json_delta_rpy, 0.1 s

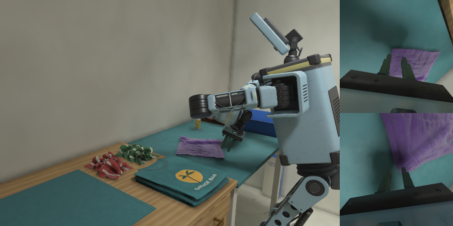R 416 -66 866, 32 14 -94, 85 39 35, 28. L 321 136 866, 32 15 -93, 84 40 36, 28. Base. Camera -267 1374 1381, 60 -76 -24, -78 -62 2

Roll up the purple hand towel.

{"right": {"position": {"x": -3.2, "y": 3.9, "z": 5.2}, "rotation": {"roll": -0.2, "pitch": 0.7, "yaw": -3.6}, "grip": 0.29}, "left": {"position": {"x": 6.3, "y": 7.1, "z": 5.8}, "rotation": {"roll": 0.1, "pitch": 0.8, "yaw": -3.8}, "grip": 0.29}}
